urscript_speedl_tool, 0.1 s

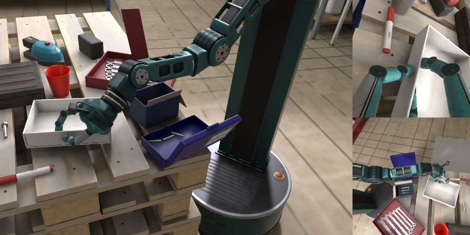R -245 573 661, -76 65 0, -9 -10 99, 15, tips 0 -4 147, 19 11 153, -18 10 153. Camera 643, 4 59 80, 100 -7 0

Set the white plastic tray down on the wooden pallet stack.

speedl(in_tool([-0.063, -0.006, 0.076, -0.06, 0.07, -0.01]), a=5)
rq_move(230)
set_thumb([0.000, 0.000, 0.000])
set_index([0.000, 0.000, 0.000])
set_middle([0.000, 0.000, 0.000])
